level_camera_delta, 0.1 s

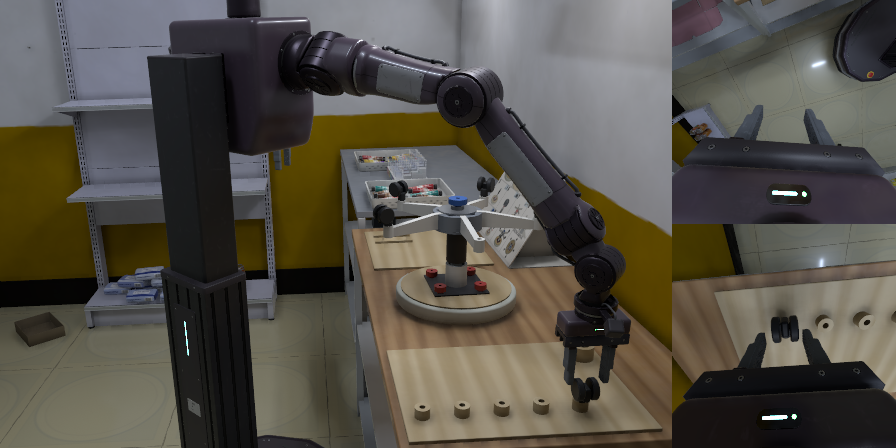R 426 612 1006, 0 100 5, -100 0 -5, 52. L -186 441 2057, 0 100 0, -35 0 -94, 59. Base. Camera 693, -1 30 95, 100 3 0

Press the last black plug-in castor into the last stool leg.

R498526500500500500500 L500500500 B500500500
